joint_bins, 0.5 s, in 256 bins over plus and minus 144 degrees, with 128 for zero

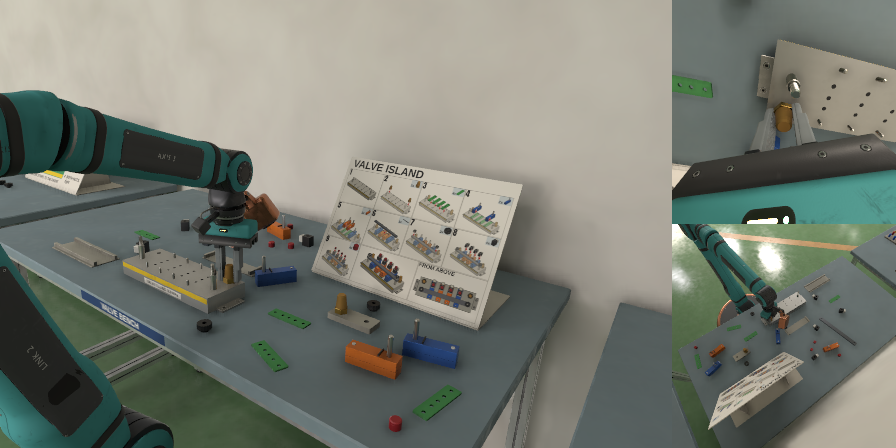R joints 2 -27 134 0 73 -15, 371 -10 51, 0 0 -100, -22 98 0, 23. Camera -385 -568 469, 88 37 -31, 40 -92 4

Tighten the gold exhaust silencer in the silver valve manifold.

128 128 128 128 128 179 26
